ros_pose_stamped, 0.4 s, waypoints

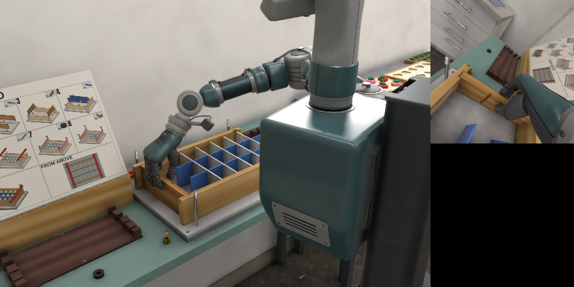R 526 -35 63, -1 4 -100, 18 98 4, 11, tips 15 34 125, 21 59 126, 4 60 125, -10 40 66, -22 39 60. Base. Camera -253 630 660, 60 -67 -43, -76 -65 -3
pose: {position: {x: 0.5258, y: -0.0347, z: 0.0630}, orientation: {x: -0.090, y: -0.996, z: -0.021, w: 0.009}}
gripper: {position: 0.0109}
thumb: {thumb_x: 0.0154, thumb_y: 0.0335, thumb_z: 0.1246}
index: {index_x: 0.0214, index_y: 0.0590, index_z: 0.1261}
middle: {middle_x: 0.0045, middle_y: 0.0598, middle_z: 0.1254}
ring: {ring_x: -0.0098, ring_y: 0.0400, ring_z: 0.0658}
little: {little_x: -0.0215, little_y: 0.0392, little_z: 0.0596}
base: {forward: 0.0000, left: 0.0000, turn_left: 0.000}

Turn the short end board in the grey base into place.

pose: {position: {x: 0.5261, y: -0.0345, z: 0.0618}, orientation: {x: -0.090, y: -0.996, z: -0.021, w: 0.009}}
gripper: {position: 0.0149}
thumb: {thumb_x: 0.0149, thumb_y: 0.0308, thumb_z: 0.1252}
index: {index_x: 0.0214, index_y: 0.0603, index_z: 0.1262}
middle: {middle_x: 0.0039, middle_y: 0.0624, middle_z: 0.1257}
ring: {ring_x: -0.0099, ring_y: 0.0402, ring_z: 0.0658}
little: {little_x: -0.0210, little_y: 0.0395, little_z: 0.0594}
base: {forward: 0.0000, left: 0.0001, turn_left: 0.000}
